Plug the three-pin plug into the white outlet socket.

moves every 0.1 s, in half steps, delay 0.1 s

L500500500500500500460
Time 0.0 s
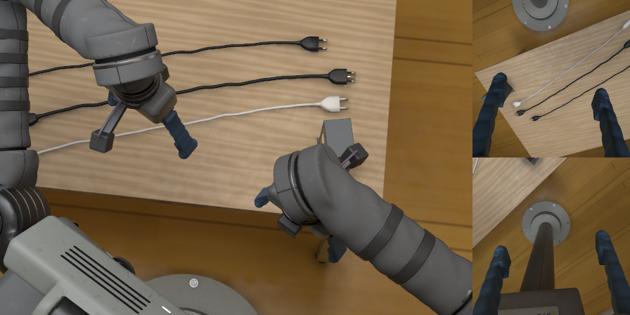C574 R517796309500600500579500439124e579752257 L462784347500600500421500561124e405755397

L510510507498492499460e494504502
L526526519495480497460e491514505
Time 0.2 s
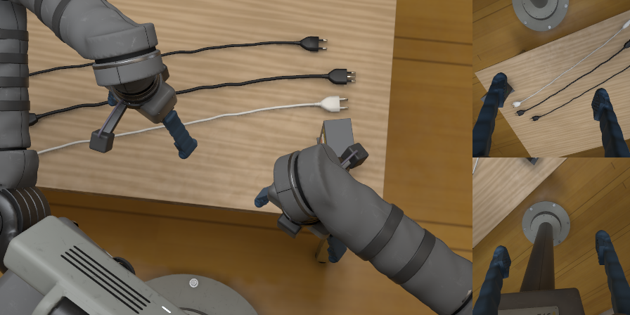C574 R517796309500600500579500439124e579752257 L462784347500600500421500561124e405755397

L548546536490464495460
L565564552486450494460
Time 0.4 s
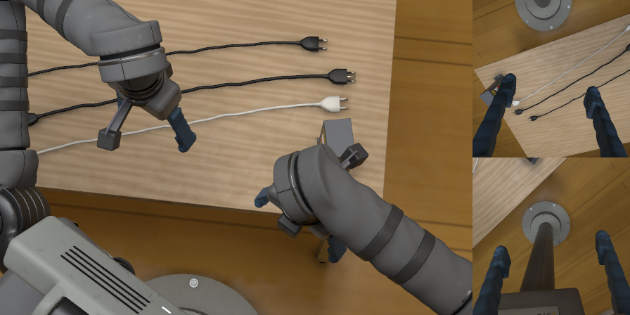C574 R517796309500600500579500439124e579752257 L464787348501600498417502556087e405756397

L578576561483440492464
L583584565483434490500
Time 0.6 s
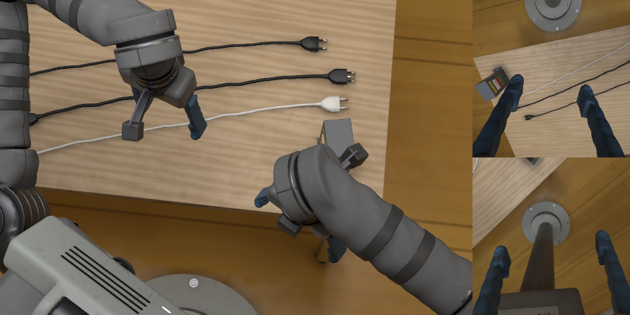C574 R517796309500600500579500439124e579752257 L470792353503600494410505543070e405760398

L588586566483432490500
L588586566483432490500
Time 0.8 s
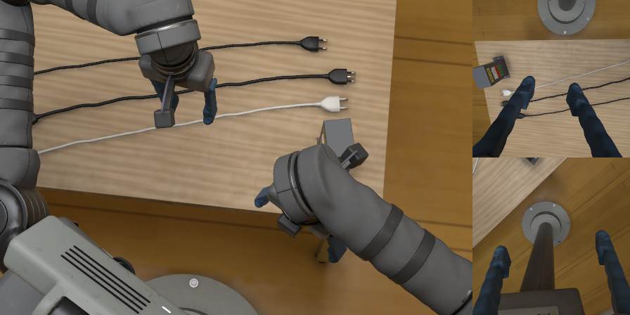C574 R517796309500600500579500439124e579752257 L477799358507599490403509524048e405767400

L588584568483432490500
L588584568485432490500e514590506
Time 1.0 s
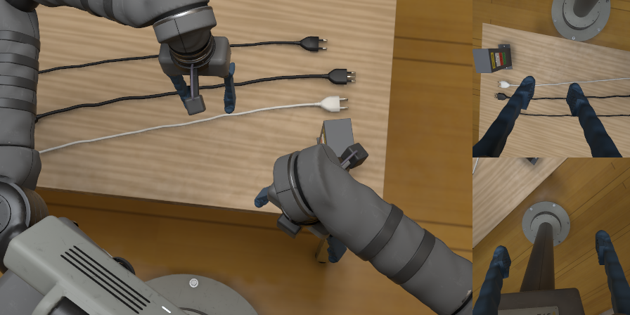C574 R517796309500600500579500439124e579752257 L484806363511598486401512504048e406774401

L588584568484430488500
L588586568484430488500
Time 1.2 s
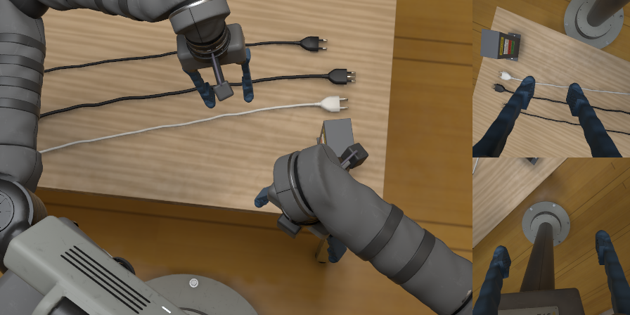C574 R517796309500600500579500439124e579752257 L492813369516597484402514484048e407781402

L589586570482432489500
L589584570483432490500
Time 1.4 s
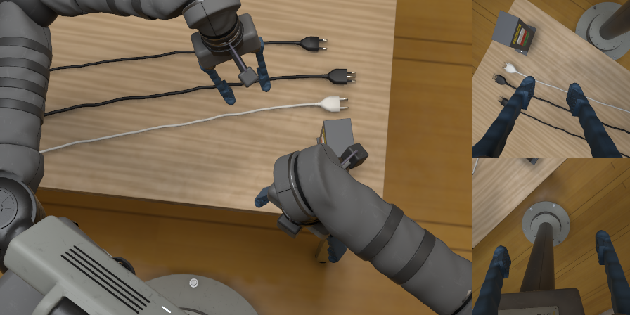C574 R517796309500600500579500439124e579752257 L499820375522596483408515464048e409789402

L591584570483432490500
L591584570485430490500
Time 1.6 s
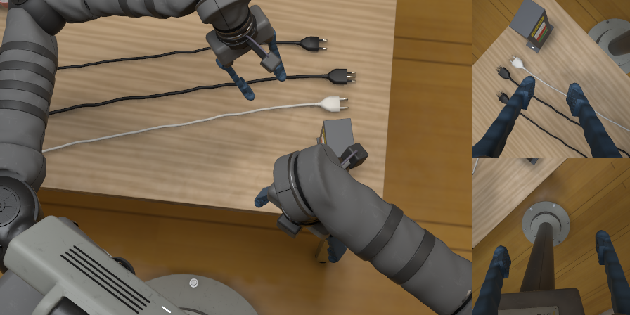C574 R517796309500600500579500439124e579752257 L507828380528594482417514446048e411795401

L591586570484430488500e532584480
L589584570484430488500e537584477
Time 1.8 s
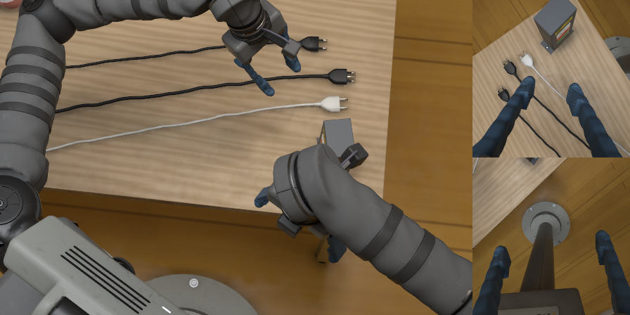C574 R517796309500600500579500439124e579752257 L514835386533593484430513430048e414801400

L588586568484432488500
L586588569485434490500
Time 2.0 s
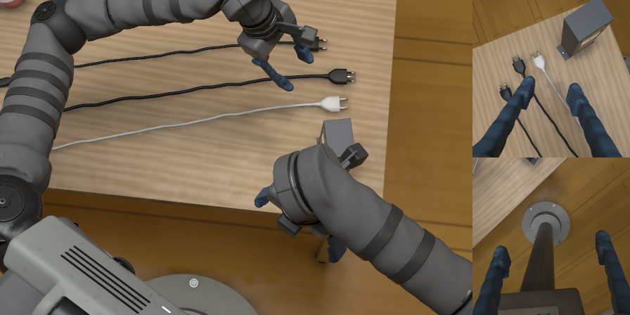C574 R517796309500600500579500439124e579752257 L522842392539591486445510417048e417808399

L586592567485436490500
L583598563487440491500
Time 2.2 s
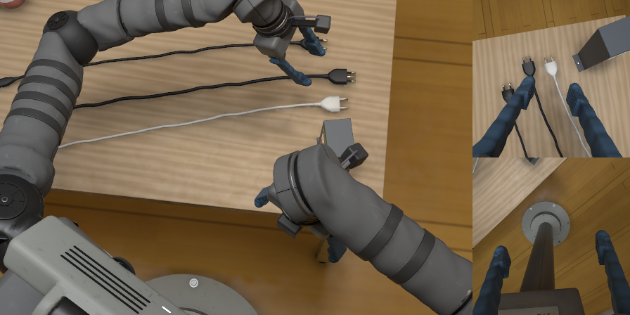C574 R517796309500600500579500439124e579752257 L529849397543590489462507408048e420814396

L576602555489446491500
L565608544491456492500
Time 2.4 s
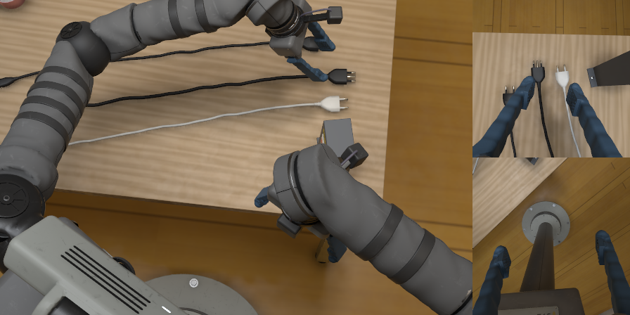C574 R517796309500600500579500439124e579752257 L536858403546588493478503402048e425820394

L548600530494468493500e536560460
L532582518
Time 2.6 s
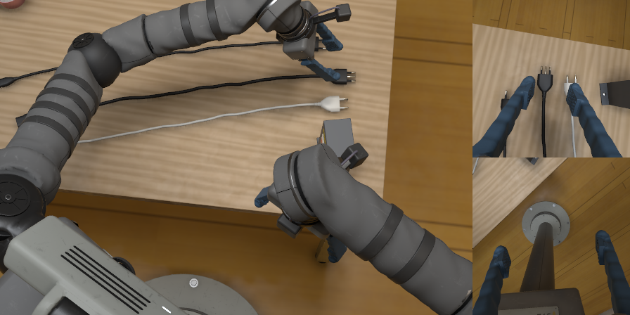C574 R517796309500600500579500439124e579752257 L541867406549587496490500400048e429825390

L519554507
L509528502
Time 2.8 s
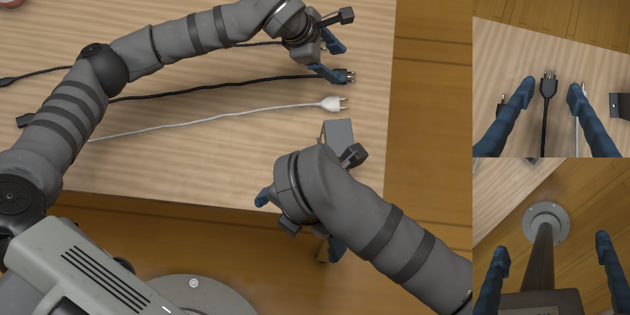C574 R517796309500600500579500439124e579752257 L544874407550587497495499400048e431829387

hold
hold
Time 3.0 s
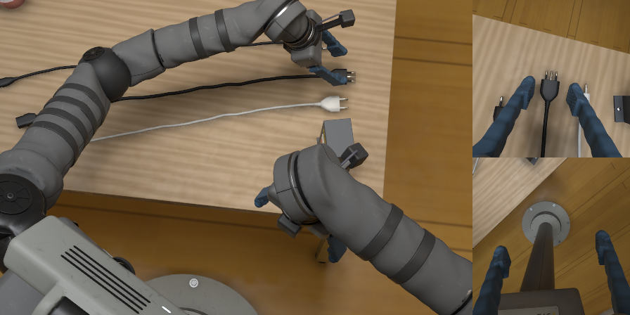C574 R517796309500600500579500439124e579752257 L544876408550587497496500400048e432831386

hold
L501514502500498500500
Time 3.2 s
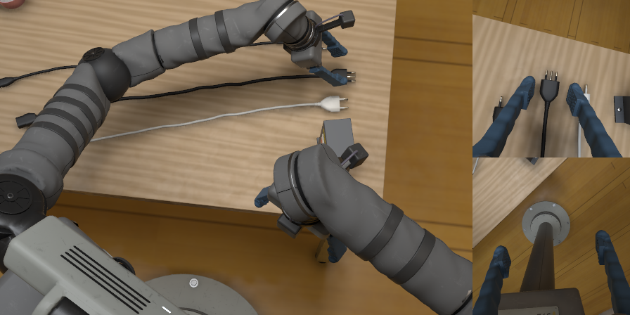C574 R517796309500600500579500439124e579752257 L544876407550587498496500400048e432831386

L501530502
L500548500
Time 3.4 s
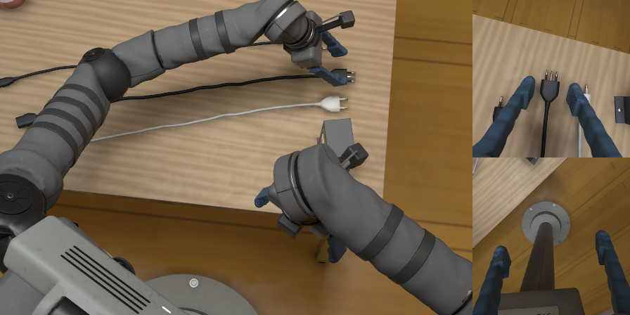C574 R517796309500600500579500439124e579752257 L544877408550587498496500400048e432831386

L498556501500498500500
L498550501
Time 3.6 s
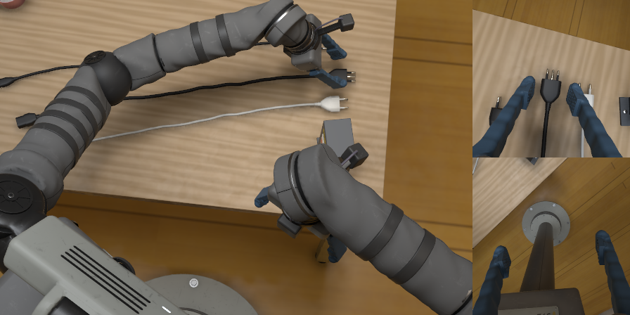C574 R517796309500600500579500439124e579752257 L544881408550587498496500400048e432833385

L498538501
L500522500
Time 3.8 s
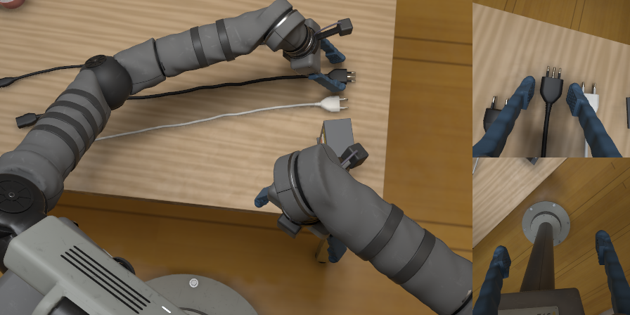C574 R517796309500600500579500439124e579752257 L544885408550587498497500400048e432835384

hold
hold
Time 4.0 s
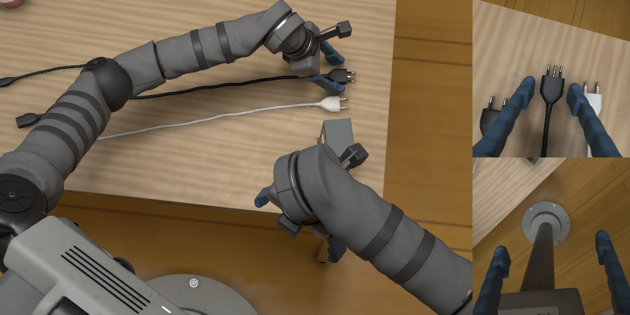C574 R517796309500600500579500439124e579752257 L544887408550587498497500400048e432836383

L500502500500500500460
L500502500500500500460
L500502500500500500490
L500502500500500500490
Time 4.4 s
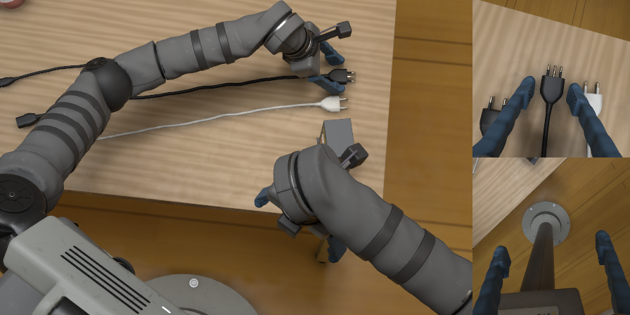C574 R517796309500600500579500439124e579752257 L544887408550587499497500400048e432836383

L500502500500500500490
L500502500500500500462
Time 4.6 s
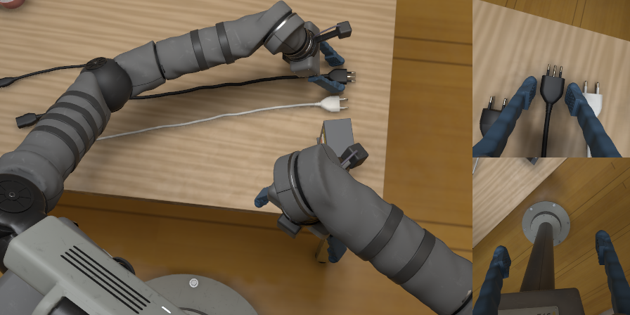C574 R517796309500600500579500439124e579752257 L544887408550587499497500400038e432836383

hold
hold
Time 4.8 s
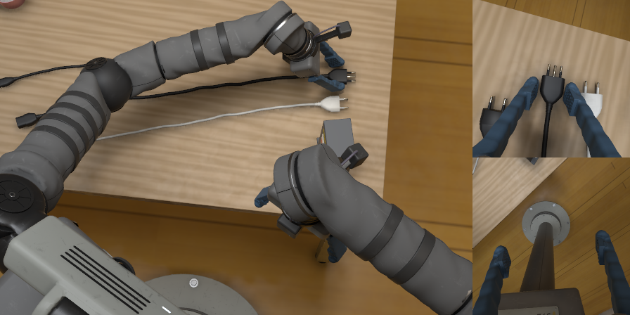C574 R517796309500600500579500439124e579752257 L544887408550587499497500400038e432836383

hold
hold
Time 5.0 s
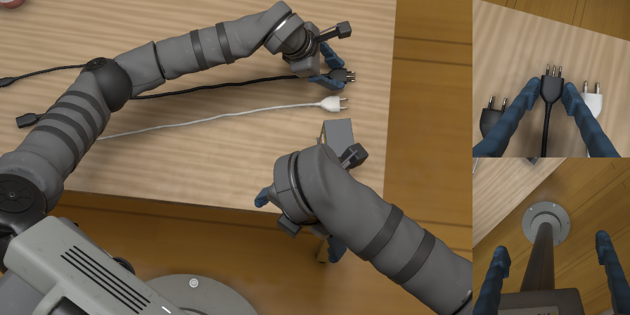C574 R517796309500600500579500439124e579752257 L544887408550587499497500400032e432836383

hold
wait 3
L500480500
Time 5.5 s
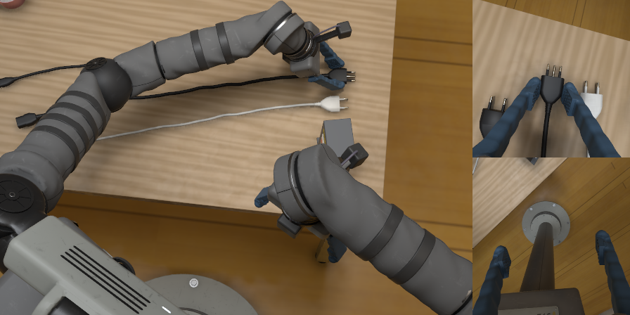C574 R517796309500600500579500439124e579752257 L544887408550587499497500400031e432836383

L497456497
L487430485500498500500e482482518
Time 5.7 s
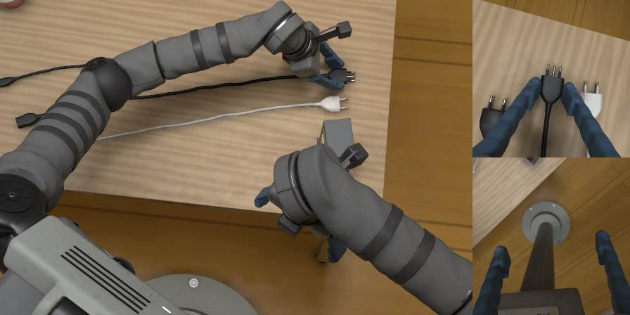C574 R517796309500600500579500439124e579752257 L544886408550587499497500400031e432836383

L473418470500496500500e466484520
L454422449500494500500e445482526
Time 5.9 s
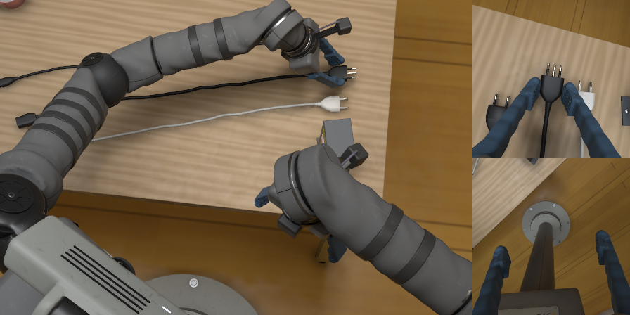C574 R517796309500600500579500439124e579752257 L543880406550587499498500400032e431834385

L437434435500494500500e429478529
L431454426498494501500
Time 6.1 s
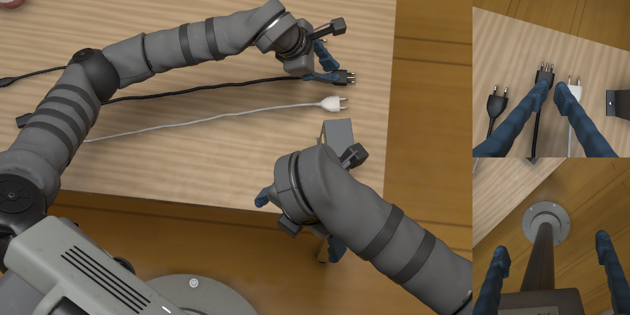C574 R517796309500600500579500439124e579752257 L539873402550586501500501400000e427833386

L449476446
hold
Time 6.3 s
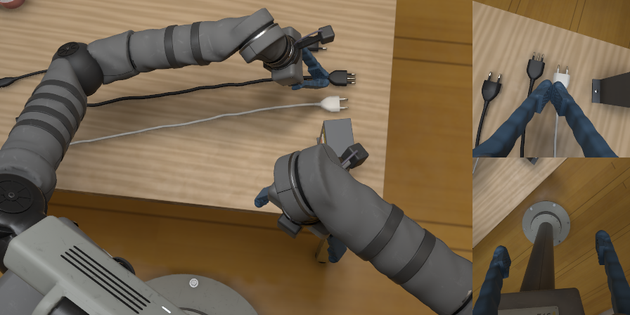C574 R517796309500600500579500439124e580752257 L533869396551586502502501400000e420831389

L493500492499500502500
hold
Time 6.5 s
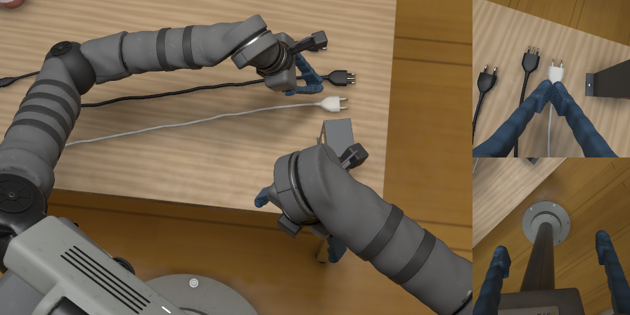C574 R517796309500600500579500439124e580752257 L531869394551586502503501400000e417831389

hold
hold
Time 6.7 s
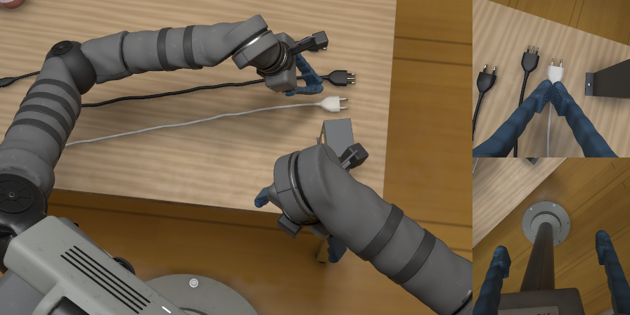C574 R517796309500600500579500439124e579752257 L531869394550587502502501400000e417831389

L515508515499502498540
L532518530499506498540
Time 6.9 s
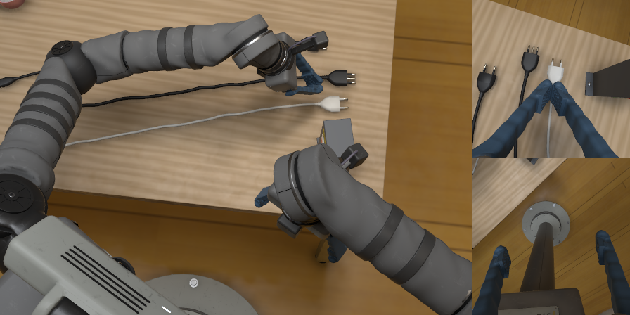C574 R517796309500600500579500439124e579752257 L531869394550587502502501400000e417831389

L552528550499508496540
L565534560499510496540
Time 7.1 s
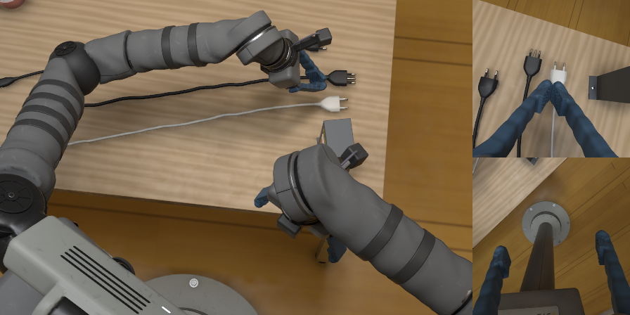C574 R517796309500600500579500439124e579752257 L534870397550586500501500400000e419831389

L560532558500510494540
L549526546501508496522
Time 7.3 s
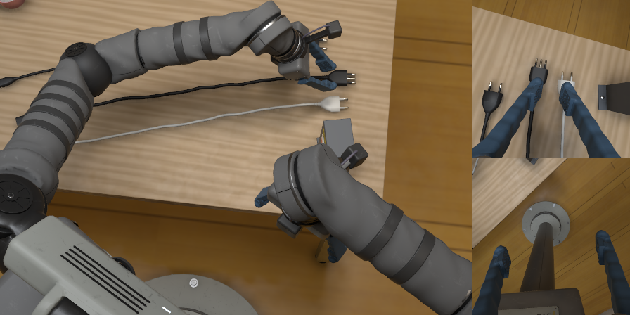C574 R517796309500600500579500439124e579752257 L540873402551586498498499400039e424831388

L527516528
hold
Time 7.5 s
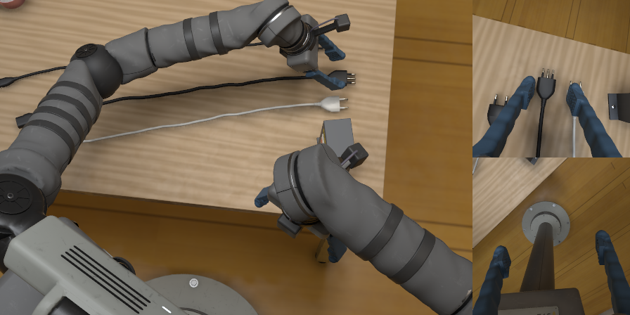C574 R517796309500600500579500439124e579752257 L544876406552585497495499400048e428830387

hold
hold
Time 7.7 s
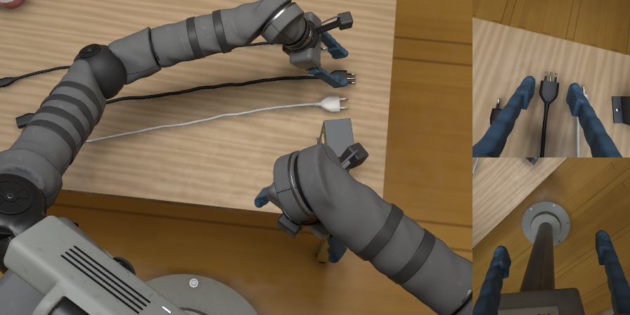C574 R517796309500600500579500439124e579752257 L544876407552585497495500400048e430830387

hold
L502516501
L502532501501498498500
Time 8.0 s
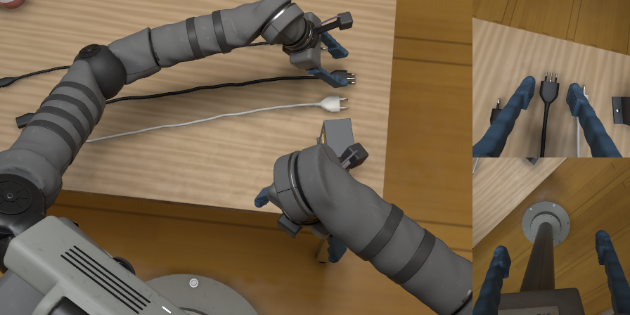C574 R517796309500600500579500439124e579752257 L545876407553585497495500400048e430830387

L502550499
L500554500
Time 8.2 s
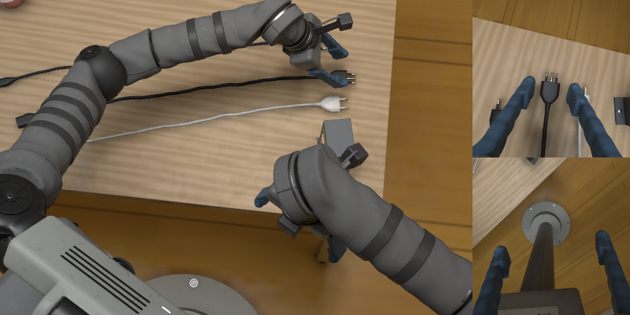C574 R517796309500600500579500439124e579752257 L545878407553585497495500400048e430831387

L500550500
L501538502
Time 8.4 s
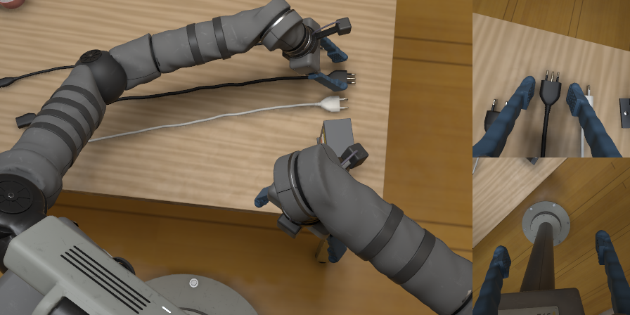C574 R517796309500600500579500439124e579752257 L545882407553585498495500400048e430833385

L500524500
hold
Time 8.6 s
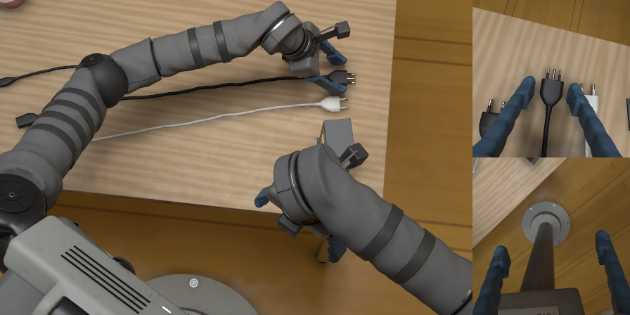C574 R517796309500600500579500439124e579752257 L545886407553585498496500400048e430835384

hold
L500504500500500500460
